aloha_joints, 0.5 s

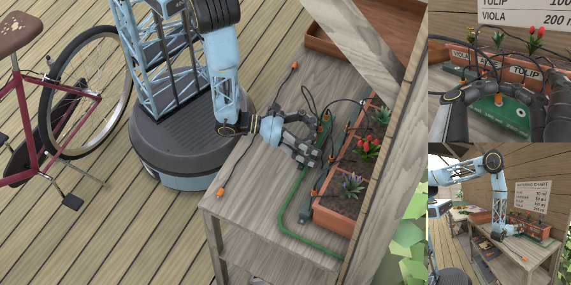R joints 19 69 1 113 -62 -85 83, 737 25 82, 73 68 -10, 69 -72 7, 0, tips 0 -14 160, 30 101 173, 0 6 161, -30 101 173. Torso joints 598. Camera 1364 -739 1506, -47 29 -83, 62 78 -8
[0.339, 1.212, 0.009, 1.978, -1.082, -1.482, 1.454, 0.00, 0.000, -0.014, 0.160, 0.030, 0.101, 0.173, 0.000, 0.006, 0.161, -0.030, 0.101, 0.173, 0.598]

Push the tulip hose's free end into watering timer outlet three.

[0.348, 1.242, 0.004, 1.947, -1.092, -1.482, 1.458, 0.00, 0.000, 0.001, 0.150, 0.030, 0.103, 0.172, 0.000, -0.016, 0.145, -0.030, 0.102, 0.172, 0.597]
